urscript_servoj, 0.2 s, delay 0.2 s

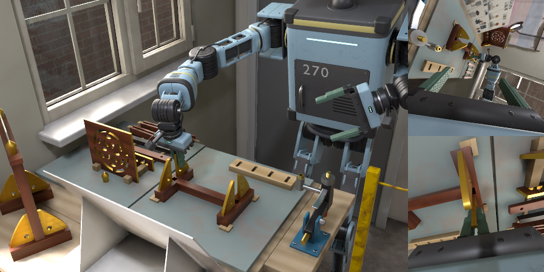R joints 94 26 -91 43 -89 93 18, 585 -306 96, -20 -1 -98, 0 -100 1, 7. L joints 75 59 -56 118 -81 41 -107, 473 124 309, 37 -84 -41, 16 -37 91, 110. Torso joints 502. Base. Camera 1465 419 824, -71 -50 -49, -56 83 -5
servoj([1.6386, 0.4483, -1.5851, 0.7581, -1.5453, 1.6305, 0.3130]) # right
rq_move(238) # right
servoj([1.3176, 1.0212, -0.9849, 2.0622, -1.4113, 0.7213, -1.8648]) # left
rq_move(0) # left
set_torso([0.502])
set_base([0.000, 0.000, 0.0000])

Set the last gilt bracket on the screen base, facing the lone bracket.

servoj([1.6367, 0.4487, -1.5850, 0.7583, -1.5450, 1.6295, 0.3128]) # right
rq_move(173) # right
servoj([1.3162, 1.0214, -0.9854, 2.0616, -1.4109, 0.7209, -1.8656]) # left
set_base([0.000, 0.000, 0.0003])
